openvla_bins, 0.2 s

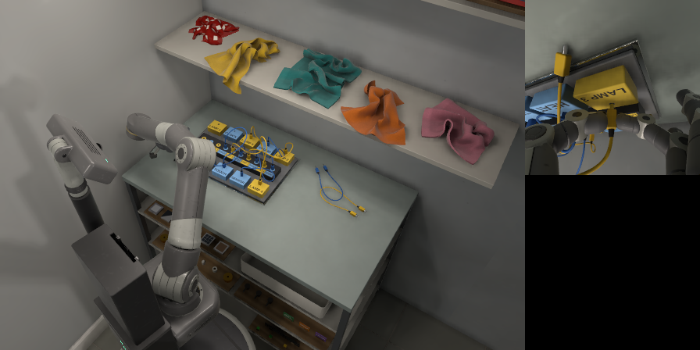R -297 -112 1880, 55 23 80, -51 -67 54, 7, tips 0 -17 157, 30 94 176, 0 13 160, -30 94 177. Base. Camera 1381, 0 -67 -74

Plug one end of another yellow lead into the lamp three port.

128 127 128 126 126 129 0 128 128 128 128 128 128 128 128 128 128 128 128 128 128 128
